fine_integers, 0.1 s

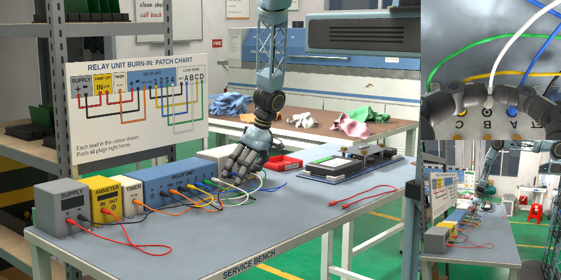R 782 -154 50, 25 10 -96, -16 99 6, 4, tips 0 -16 158, 30 94 176, 0 12 161, -30 95 177. Base. Camera -629 1091 571, 78 -59 -21, -61 -79 -1
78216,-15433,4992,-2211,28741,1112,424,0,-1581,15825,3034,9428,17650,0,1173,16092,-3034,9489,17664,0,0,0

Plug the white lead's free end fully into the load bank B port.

78956,-15408,4774,-2194,28729,1090,0,0,-877,15422,3034,9459,17655,0,173,15497,-3034,9478,17672,4,0,-2
